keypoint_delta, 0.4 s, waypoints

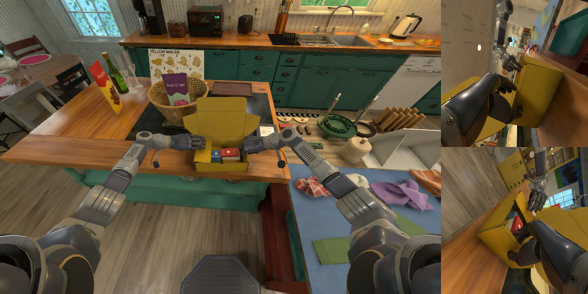R 127 615 488, -17 90 40, -99 -16 -7, 8, tips 15 33 125, 24 56 126, 6 57 126, -10 41 66, -21 39 59. L -118 596 511, 53 67 51, -85 42 33, 43, tips 16 -28 123, 20 -84 128, 4 -86 125, -13 -93 122, -27 -91 108. Base. Head 0 49. Camera 677, 0 76 65, 100 0 0

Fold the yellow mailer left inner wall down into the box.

R500500500492499499509502500t502520493i497488495m500490495r500500498l501500498 L511496499464516512524492494t498533500i500498498m500499501r500505500l500501501 B500500500 E500500
